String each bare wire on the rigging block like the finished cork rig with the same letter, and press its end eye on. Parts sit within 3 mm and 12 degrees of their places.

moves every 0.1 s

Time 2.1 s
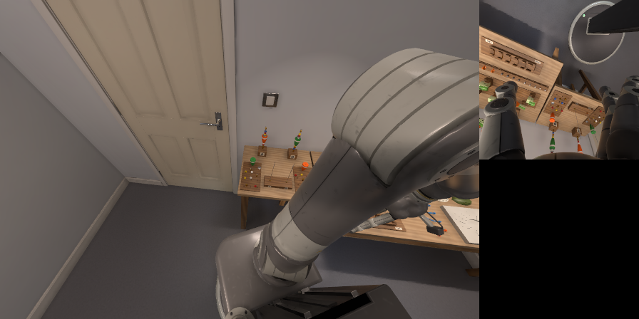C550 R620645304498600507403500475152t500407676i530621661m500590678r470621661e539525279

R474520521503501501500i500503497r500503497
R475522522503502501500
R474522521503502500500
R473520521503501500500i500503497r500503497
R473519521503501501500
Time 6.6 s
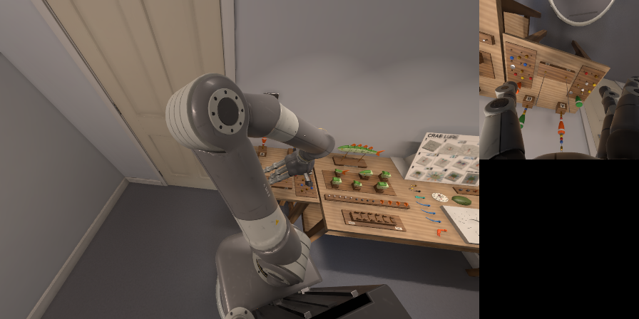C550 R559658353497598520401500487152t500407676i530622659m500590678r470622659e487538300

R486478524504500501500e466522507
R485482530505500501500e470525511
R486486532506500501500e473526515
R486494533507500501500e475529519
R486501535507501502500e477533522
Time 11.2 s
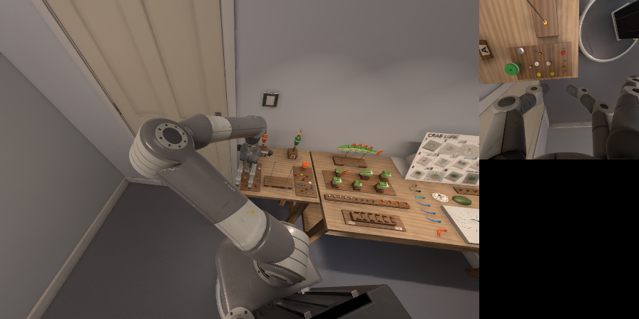C550 R512674376499600501477501403030t500470676i530621660m500523678r470621660e459562304

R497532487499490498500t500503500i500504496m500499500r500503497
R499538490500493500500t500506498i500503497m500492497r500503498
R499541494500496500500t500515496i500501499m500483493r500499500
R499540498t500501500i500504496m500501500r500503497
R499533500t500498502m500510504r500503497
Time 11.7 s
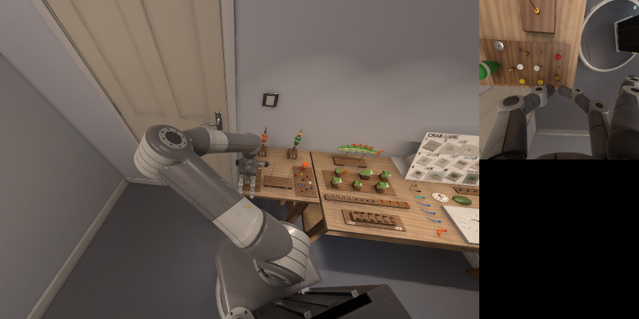C550 R511695371501600499489499401004t500481673i530619662m500508673r470621660e456570310

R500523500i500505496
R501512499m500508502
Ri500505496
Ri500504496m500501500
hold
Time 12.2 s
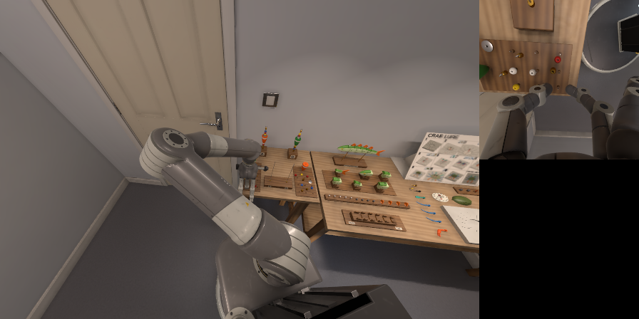C550 R511701371501600500488500401024t500475676i530623659m500522678r470624657e455574313

R501499499t500503500m500497500
R505497494t500507498i500499501m500490497r500498502
R510494487t500503500i500501500m500497500r500501500
R516491479t500508497i500498502m500489496r500498502
R522489474t500499501i500500499m500503502r500500499
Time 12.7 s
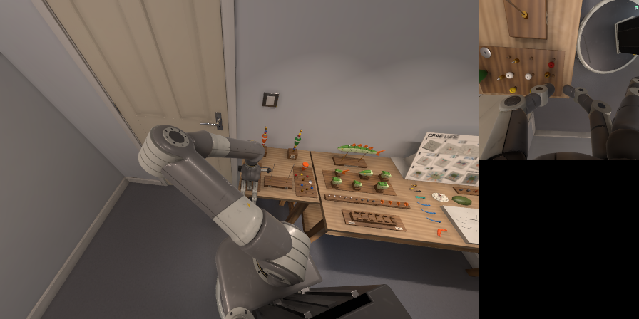C550 R514699367500600500488500401014t500479675i530625657m500517677r470625657e457570311

R528492477r500501499
R533495483t500497501i500504496m500506502r500505496
R537498488i500505496r500503497
R538499489r500502498
R538499490
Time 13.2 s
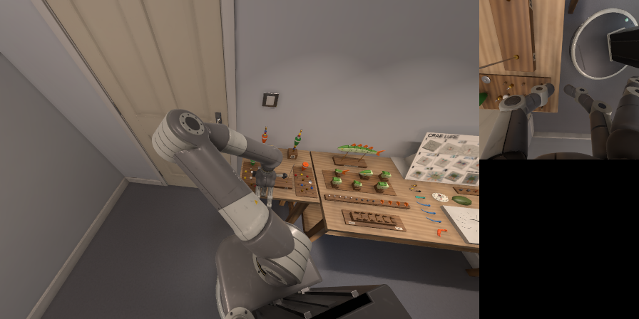C550 R533696356500600500488500401017t500479676i530623658m500519678r470624658e466564318

R538499493500499500500
R540499495499498500500
R541499496499498500500
R541499496500498499500
R541500497500497499500
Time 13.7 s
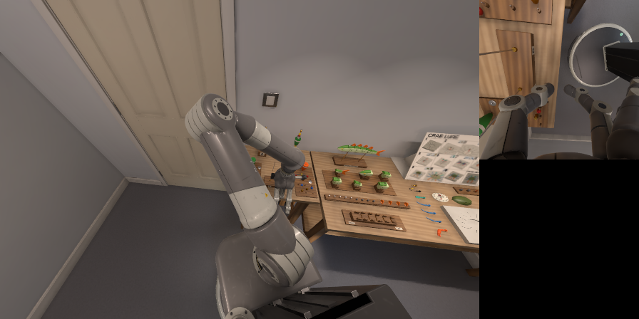C550 R555696353500600499492499400018t500479676i530625657m500519678r470625657e482563332

R540500496500497499500
R539501495500497500500
R537501498500496500500
R536503503500495499500
R534505512500491499500
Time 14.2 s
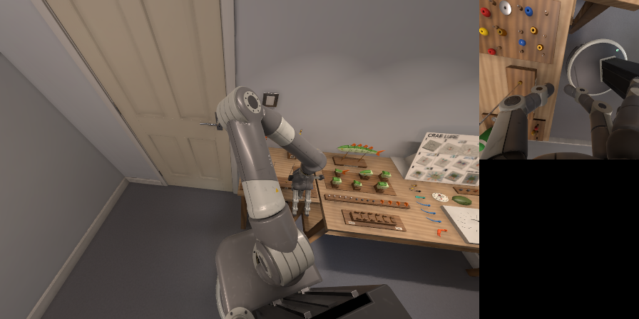C550 R576696353500600499500499400018t500479676i530625657m500520678r470625657e501565343

R532506518500488500500
R530508521500487500500
R528510520501488499500
R520513516501492499500
R510514509501495500500
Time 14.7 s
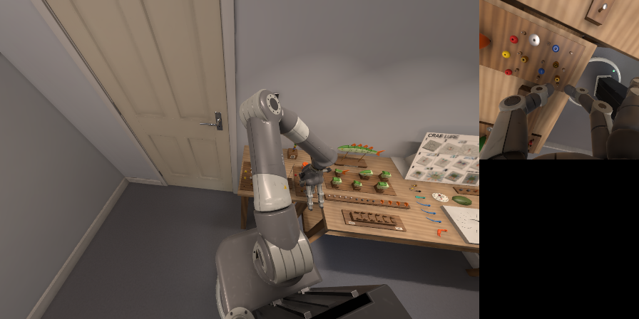C550 R591702363500600499521499402018t500479676i530625657m500520678r470625657e515571351

R503509504
hold
R499500500
hold
hold
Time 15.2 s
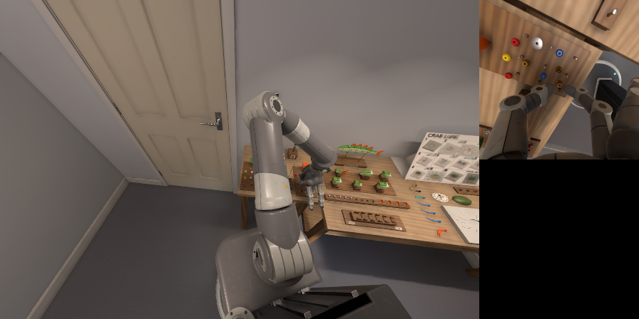C550 R592704364500600500523500403018t500479676i530625657m500520678r470625657e517572352

R499502499
R499504499
R499506500
R500508500
R500509500
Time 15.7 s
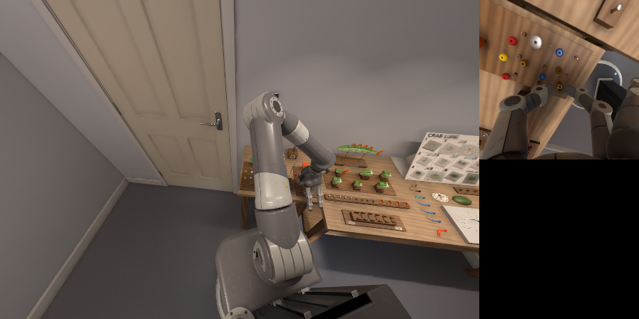C550 R592706364500600500523500403018t500479676i530625657m500520678r470625657e517574353

R500508500
R500505500
R500503500
hold
hold
R500501499
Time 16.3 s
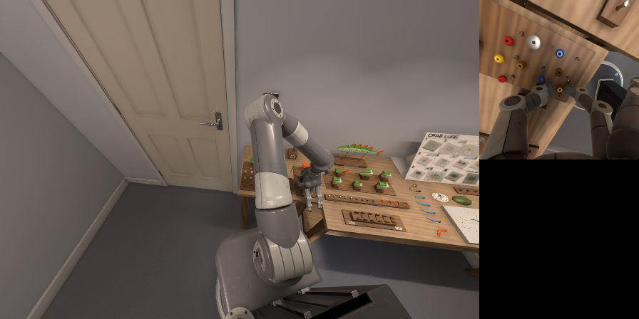C550 R592709364500600500523500403017t500479676i530625657m500519678r470625657e518576354

R500502499
Rt500499500
hold
Rt500503500m500497500
Rm500496500
Rt500504500
Rt500504500m500496500
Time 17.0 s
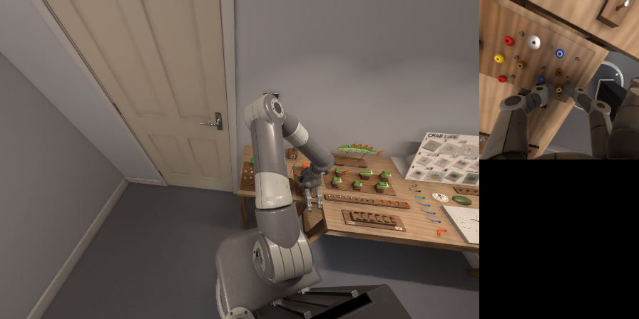C550 R592709364500600500523500403013t500480676i530625657m500516678r470625657e518575354

Rt500504500m500496500
Rt500504500m500499500
Rt500502499i500499501m500497499r500499501
Rt500504498i500495504m500493497r500494505
R500500499i500493506r500493506e495504502
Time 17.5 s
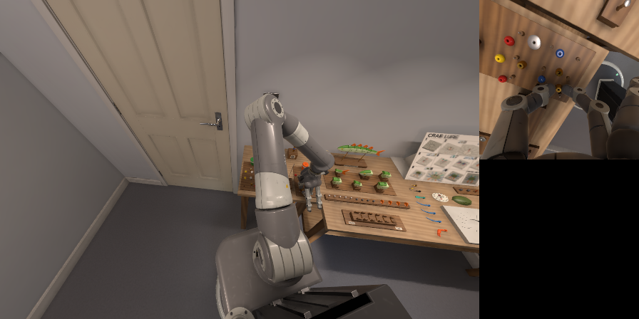C550 R592709364500600501523501403010t500481676i530624658m500515678r470623658e518575354

R500498499t500505498i500493506r500493506
R500495500i500492506r500492506
R500491500i500492506r500492506
R500487499i500492506r500492506
R500486499i500492505r500492505
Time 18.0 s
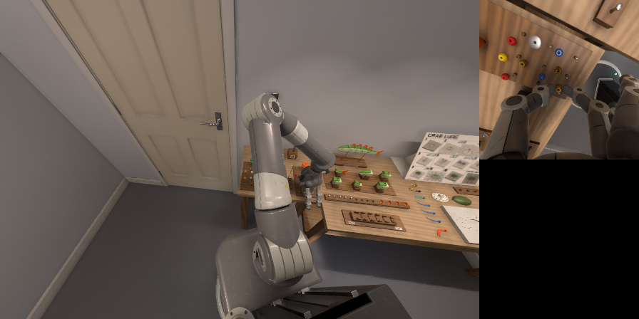C550 R592706363500600500523500403009t500482675i530612667m500514677r470612667e516574353

R499491500
hold
Ri500496502r500496502
Ri500495503r500496502
R500499500
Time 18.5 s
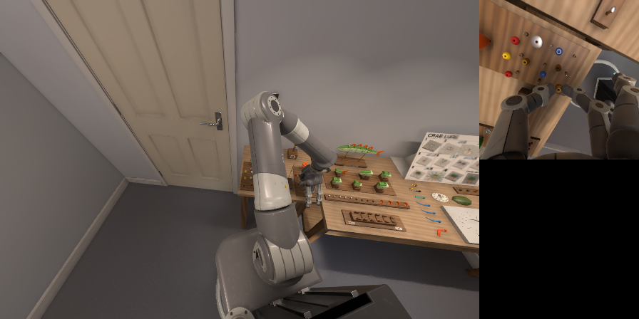C550 R592704363500600500523500403009t500482675i530603672m500514677r470603672e516573352

R500492500i500496502r500496502
R499482501500499500500
R497472501
R496465501499498500500
R497463501499498500500
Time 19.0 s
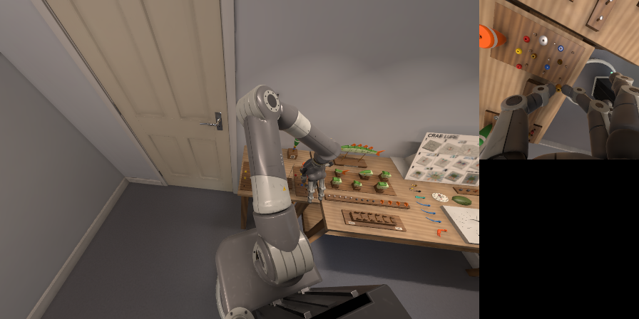C550 R591690364500600500525500403009t500482675i530600674m500514677r470600674e512565347

R498463502500498500500
R494464503
R489465504499498500500
R485465505499498500500
R484465506
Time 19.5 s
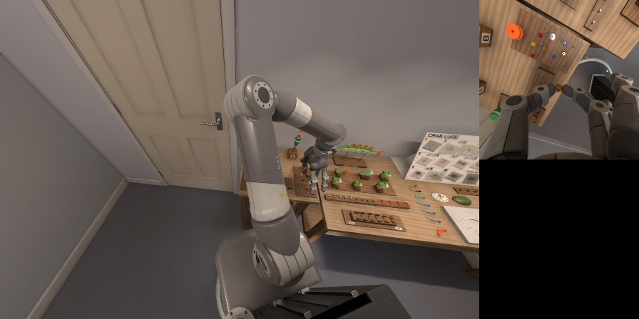C550 R585670366501600500528500404009t500482675i530600674m500514677r470600674e505554336

R483466506500498501500
R481468507
R475473510499498500500
R470479513499497500500
R467483514
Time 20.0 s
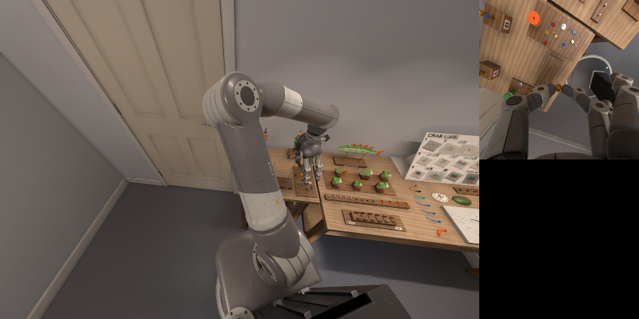C550 R572655371501600500532499405009t500482675i530600674m500514677r470600674e495548324

R467486513500498501500
R465491512500497501500
R463497512
R464502513500498500500
R467504513500498500500
